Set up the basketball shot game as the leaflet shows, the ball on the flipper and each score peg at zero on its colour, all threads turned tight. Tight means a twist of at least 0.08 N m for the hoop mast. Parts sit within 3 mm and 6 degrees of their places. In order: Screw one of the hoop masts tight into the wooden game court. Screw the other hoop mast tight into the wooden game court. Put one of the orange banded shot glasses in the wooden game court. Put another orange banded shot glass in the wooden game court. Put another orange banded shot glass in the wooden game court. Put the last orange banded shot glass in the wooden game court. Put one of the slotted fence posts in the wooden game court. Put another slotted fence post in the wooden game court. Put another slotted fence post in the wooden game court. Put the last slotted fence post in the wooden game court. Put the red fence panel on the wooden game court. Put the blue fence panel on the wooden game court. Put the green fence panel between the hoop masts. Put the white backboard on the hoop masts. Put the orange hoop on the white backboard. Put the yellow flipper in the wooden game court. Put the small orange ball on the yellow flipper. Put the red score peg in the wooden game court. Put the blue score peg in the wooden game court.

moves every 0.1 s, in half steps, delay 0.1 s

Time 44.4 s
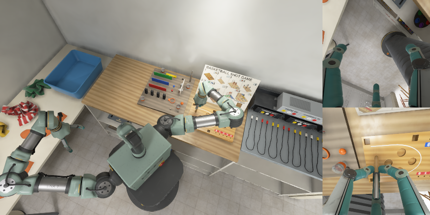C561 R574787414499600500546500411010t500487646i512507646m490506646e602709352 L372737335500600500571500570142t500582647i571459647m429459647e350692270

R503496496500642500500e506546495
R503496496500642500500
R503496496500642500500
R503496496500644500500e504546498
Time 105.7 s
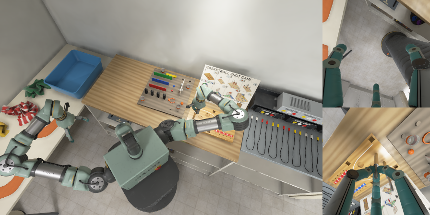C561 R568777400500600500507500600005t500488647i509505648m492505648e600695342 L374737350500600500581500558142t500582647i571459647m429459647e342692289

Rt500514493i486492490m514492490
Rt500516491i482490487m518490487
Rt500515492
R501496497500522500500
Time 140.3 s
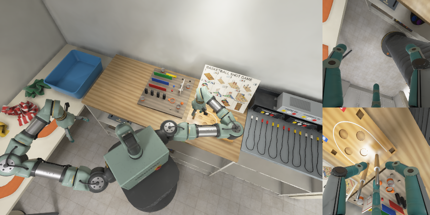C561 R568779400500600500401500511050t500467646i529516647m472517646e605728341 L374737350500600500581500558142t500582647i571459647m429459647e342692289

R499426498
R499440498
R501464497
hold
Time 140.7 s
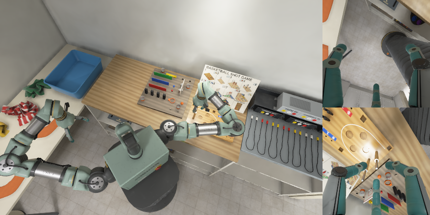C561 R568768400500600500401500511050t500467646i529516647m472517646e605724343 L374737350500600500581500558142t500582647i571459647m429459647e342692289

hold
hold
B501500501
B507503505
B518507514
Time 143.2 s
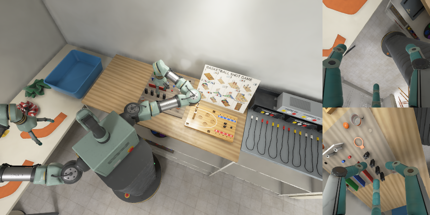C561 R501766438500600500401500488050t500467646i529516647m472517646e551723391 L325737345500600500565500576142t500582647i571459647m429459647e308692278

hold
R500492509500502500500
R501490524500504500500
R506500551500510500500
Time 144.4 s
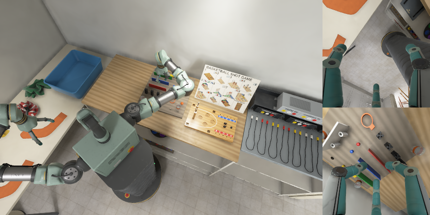C561 R504774471500600499400500508050t500467646i529516647m472517646e543724413 L325737345500600500565500576142t500582647i571459647m429459647e308692278

R513536621502522499500
R511536622502522499500
R511536622504522498500
R509534619504522498500
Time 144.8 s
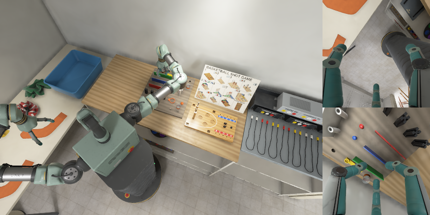C561 R506781492500600499402500520050t500467646i529516647m472517646e532725427 L325737345500600500565500576142t500582647i571459647m429459647e308692278

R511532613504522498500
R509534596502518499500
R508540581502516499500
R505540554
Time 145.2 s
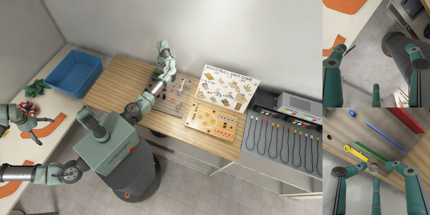C561 R507787512500600499405500533050t500467646i529516647m472517646e516726442 L325737345500600500565500576142t500582647i571459647m429459647e308692277

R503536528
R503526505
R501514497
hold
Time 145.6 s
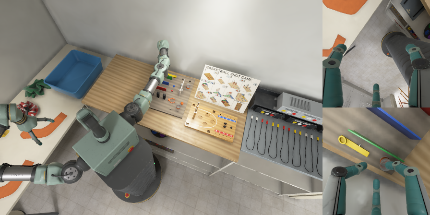C561 R508795519500600499407501536050t500467646i529516647m472517646e504729449 L325737345500600500565500576142t500582647i571459647m429459647e308692277

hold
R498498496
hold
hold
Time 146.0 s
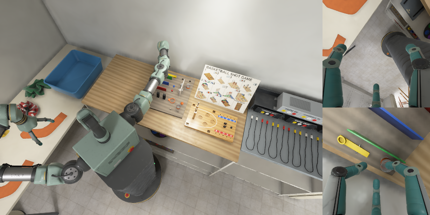C561 R508795519500600500407501536050t500467646i529516647m472517646e504730449 L325737345500600500565500576142t500582647i571459647m429459647e308692277

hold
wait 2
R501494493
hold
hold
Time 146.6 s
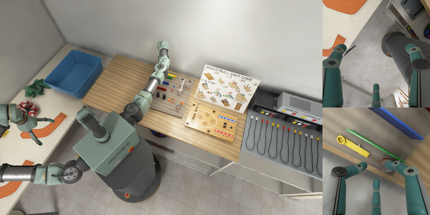C561 R508795519500600500407500536050t500467646i529516647m472517646e504730449 L325737345500600500565500576142t500582647i571459647m429459647e308692277

hold
R498480496
R498458496
R498428496
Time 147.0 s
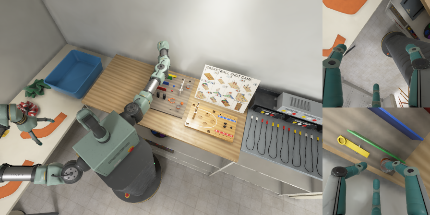C561 R508794519500600500407500536050t500467646i529516647m472517646e505729449 L325737345500600500565500576142t500582647i571459647m429459647e308692277

R500404496
R497386495500502500500
R492386493500506500500
R487422493500518500500
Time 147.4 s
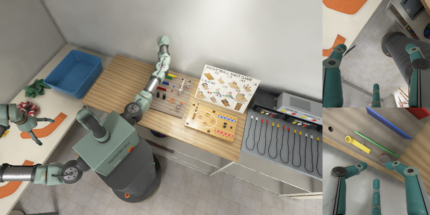C561 R508781519500600500407500537050t500467646i529516647m472517646e505725449 L325737345500600500565500576142t500582647i571459647m429459647e308692277

R484472495500530500500
R484522495500540500500
R481552494500544500500
R481570494500546500500
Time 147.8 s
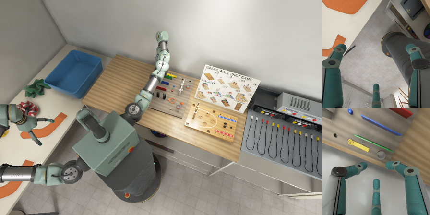C561 R505773519500600500413500549050t500467646i529516647m472517646e505722449 L325737345500600500565500576142t500582647i571459647m429459647e308692277

R478578493500546500500
R478576493500542500500
R481568494500536500500
R488552495501526502500 L500498496
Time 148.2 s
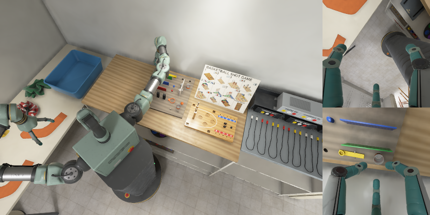C561 R502786518500600500429501570050t500467646i529516647m472517646e506727448 L325737345500600500565500576142t500582647i571459647m429459647e308692277

R493538495
R497520495
R498508496
R501500497502500499500
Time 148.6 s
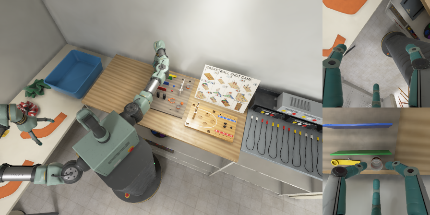C561 R500794518500600500438500578050t500467646i529516647m472517646e506729448 L325737345500600500565500576142t500582647i571459647m429459647e308692277

hold
hold
hold
R500512496
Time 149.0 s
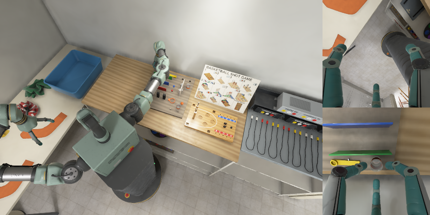C561 R500795518500600500438500578050t500467646i529516647m472517646e506729448 L325737345500600500565500576142t500582647i571459647m429459647e308692277

R498528496
R498542496500502500500
R498542496
R501530497
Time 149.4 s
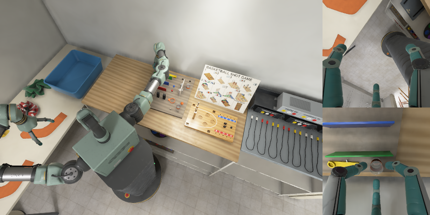C561 R500799518500600500438500578050t500467646i529516647m472517646e506731448 L325737345500600500565500576142t500582647i571459647m429459647e308692277

hold
hold
hold
Rt500503500i496498500m503498500
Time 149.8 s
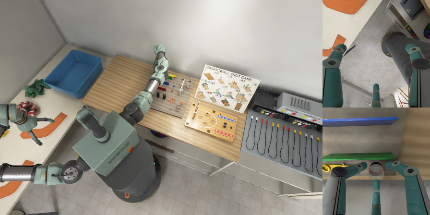C561 R500803518500600500438500579050t500467646i529516647m472517646e505732449 L325737345500600500565500576142t500582647i571459647m429459647e308692277

Rt500504500m504498500
R500496496i496498500m504498500
Rt500504500i496498500m504498500
Rt500504500i496498500m504497500
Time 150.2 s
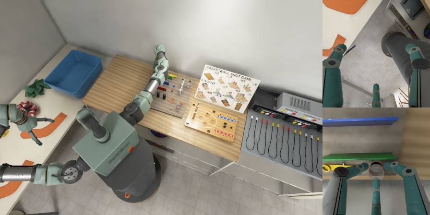C561 R500803518500600500438500579042t500471646i525514647m475515646e505732449 L325737345500600500565500576142t500582647i571459647m429459647e308692277

Rt500504500i496498500
Rt500504500i496498500m504497500
Rt500504500i496498500m504498500
Rt500502500i497498499m503498499
Rt500506498i491495496m509495496
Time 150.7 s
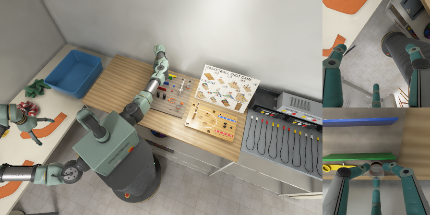C561 R500803518500600500438500579034t500475647i522513647m479513647e505732448 L325737345500600500565500576142t500582647i571459647m429459647e308692277

Rt500511495i485491492m515491492
Rt500513494i484491491m516491491
R498494496i484491492m515491492
R500486496i485491493m515492493
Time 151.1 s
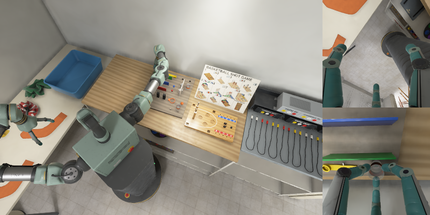C561 R500803518500600500438500579031t500476646i520512646m480511646e505732449 L325737345500600500565500576142t500582647i571459647m429459647e308692277

R500480496
R500480496
hold
hold
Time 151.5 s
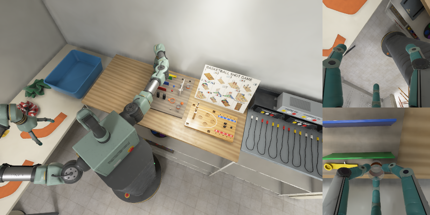C561 R500801518500600500438500579031t500476646i520512646m480511646e505731448 L325737345500600500565500576142t500582647i571459647m429459647e308692277

hold
R501496497
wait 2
R500478496
R502460490
R508436480500496500500
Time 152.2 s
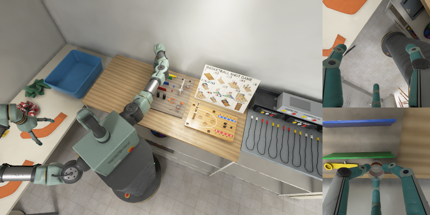C561 R500800518500600500438500579031t500476646i520512646m480511646e506731448 L325737345500600500565500576142t500582647i571459647m429459647e308692277

R514424466500492500500i486490493
R519428454500480500500
R522442446500468500500
R527454434500458500500
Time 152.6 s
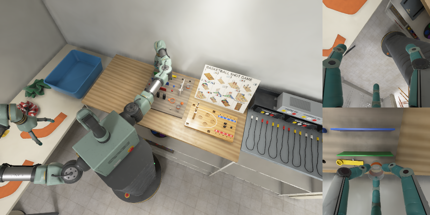C561 R502790514500600500435500576031t500476646i520512646m480511646e513727444 L325737345500600500565500576142t500582647i571459647m429459647e308692277

R532458427500456500500e568492445 Le499500503
R536460421500456500500
R534464422498458501500
R528470432498464501500
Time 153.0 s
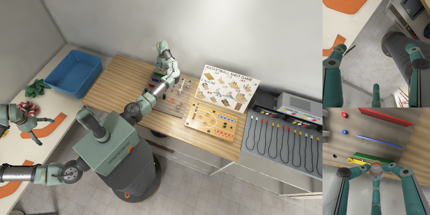C561 R508782502500600501417500555031t500476646i520512646m480511646e528725432 L325737345500600500565500576142t500582647i571459647m429459647e308692277

R522474446498472501500
R513484469
R505490484
hold
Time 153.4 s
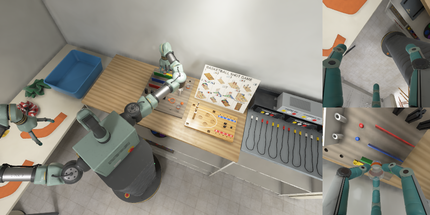C561 R512778494500600500409500542031t500476646i520512646m480511646e533724427 L325737344500600500565500576142t500582647i571459647m429459647e308692277

hold
hold
hold
hold
B500500497
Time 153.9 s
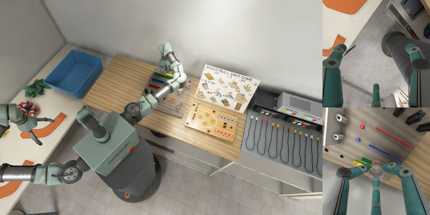C561 R512778494500600500409500542031t500476646i520512646m480511646e533724426 L325737345500600500565500576142t500582647i571459647m429459647e308692277

B500500488
B500500474
B500500460
R503498496500498500500 B500500447
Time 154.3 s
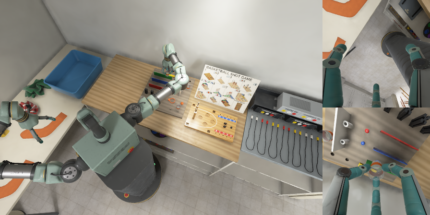C561 R522778488500600500412500547031t500476646i520512646m480511646e539724420 L327737351500600500570500572142t500582647i571459647m429459647e306692286

B500500437
B501500428
B501500422
B500500418
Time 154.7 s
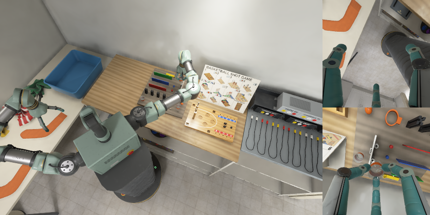C561 R549779472500600500420500560031t500476646i520512646m480511646e552724405 L334737369500600500581500559142t500582647i571459647m429459647e302692304

B500500418
B500500420
B501500425
B500500432
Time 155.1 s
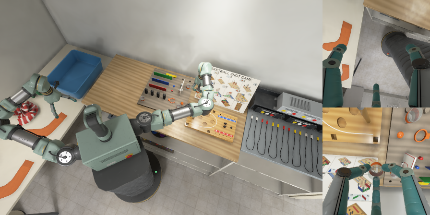C561 R580778443500600500436500576031t500476646i520512646m480511646e568724377 L347737390500600500592500540142t500582647i571459647m429459647e302692334

Ri487489493m515493493 B500500442
R497494499 B500500454
B500500468
B500500482
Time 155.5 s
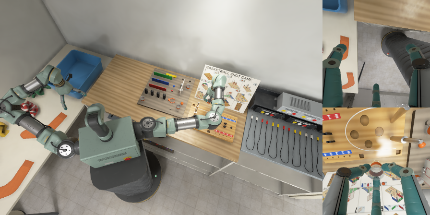C561 R598778418500600500449500586031t500476646i521511646m480512646e576724351 L360737404500600500597500524142t500582647i571459647m429459647e307692359

hold
Ri486491493
hold
hold
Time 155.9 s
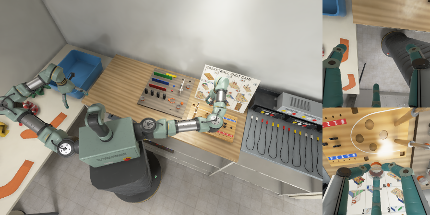C561 R599778417500600500450500586031t500476646i521511646m480512646e577724350 L360737405500600500597500523142t500582647i571459647m429459647e307692360

hold
R497482495
R492466493500502500500
R483456484500508500500
R471458474500516500500m514491494
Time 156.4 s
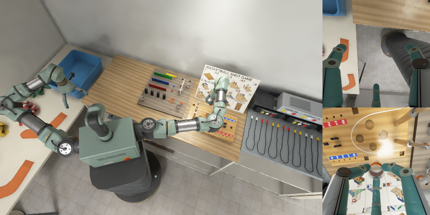C561 R598775416500600500450500587031t500476646i521511646m480512646e577723349 L360737405500600500597500523142t500582647i571459647m429459647e307692360

R456466462500528500500
R444476452500536500500
R441488447500542500500
R442504449498542501500
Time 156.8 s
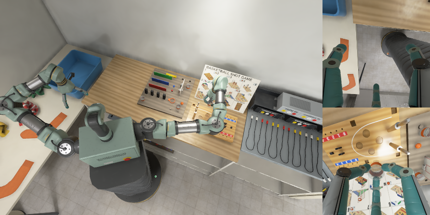C561 R592771411500600500462500592031t500476646i520511646m480511646e577723343 L360737404500600500597500523142t500582647i571459647m429459647e307692360

R450534456498536501500e499530458 Le501500502
R457562464498526501500
R472592476
R483608484501506502500
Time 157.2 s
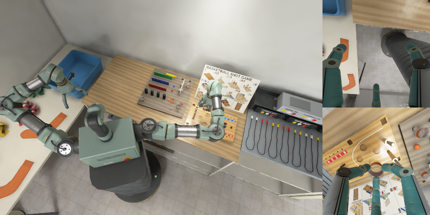C561 R584775404500600499483501598031t500476646i520511646m480511646e577727335 L360737404500600500597500523142t500582647i571459647m429459647e307692360

R492608493
R495596496e497536499
R498572496e498528505
R498548496e498524505
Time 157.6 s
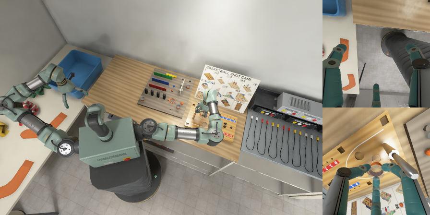C561 R582795402500600499485501599031t500476646i520511646m480511646e576734332 L360737405500600500597500523142t500582647i571459647m429459647e307691360

R498526496
hold
R498502496
Ri486492493
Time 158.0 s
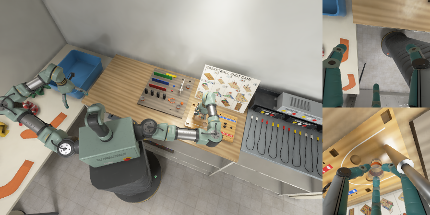C561 R582801402499600499485501599031t500476646i520511646m480511646e576736332 L360737404500600500597500523142t500582647i571459647m429459647e307691360

hold
hold
R499496498
hold
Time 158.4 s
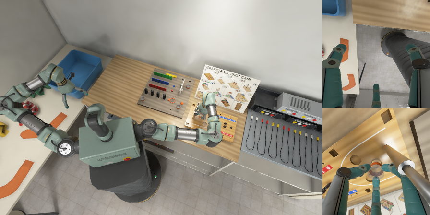C561 R582801402500600499485501599031t500476646i520512646m480511646e576736332 L360737404500600500597500523142t500582647i571459647m429459647e307691360

hold
R500496500
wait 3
R498498496i487490494m515493493
R498500496
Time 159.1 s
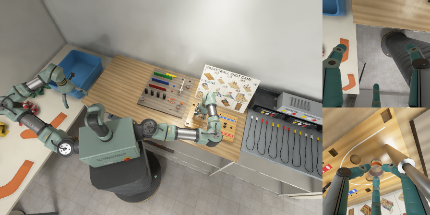C561 R582801402500600499485501599031t500476646i520512646m480511646e576736332 L360737405500600500597500523142t500582647i571459647m429459647e307691360

R496504497
R497508499
R497512499499500498500
R499512498
